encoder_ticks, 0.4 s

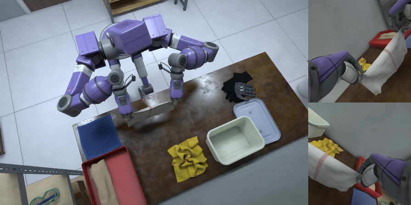R joints 124 36 -60 132 55 -115 75, 488 -96 207, 21 -9 -97, 98 0 21, 0, tips 16 42 122, 23 57 125, 6 57 124, -10 43 56. L joints 113 57 -46 133 68 -89 50, 488 148 208, 20 -6 -98, -93 30 -21, 0, tips 16 -43 122, 23 -57 125, 6 -55 124, -10 -43 56. Torso joints 266. Base. Camera 817 -68 1200, -33 11 -94, 33 95 0
3459,2462,1369,3553,2673,739,2901,0,16,42,122,23,57,125,6,57,124,-10,43,56,3338,2700,1523,3567,2822,1033,2614,0,16,-43,122,23,-57,125,6,-55,124,-10,-43,56,266,0,0,2048

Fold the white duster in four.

3455,2522,1306,3570,2682,844,2940,0,16,50,119,22,53,123,6,53,123,-10,42,56,3312,2684,1479,3592,2742,1000,2678,0,17,-51,119,22,-52,123,5,-52,122,-10,-43,56,265,0,0,2048
